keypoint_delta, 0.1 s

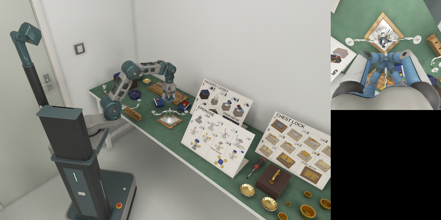R 27 1025 1435, -1 100 -1, -69 0 72, 7, tips 0 -15 157, 17 0 157, 0 10 155, -9 0 155. Base. Camera 2001, 0 62 79, 100 0 0

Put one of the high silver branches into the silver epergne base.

R506500500499500506508500496t500520488i469500480m500475483r524500483 B500500500
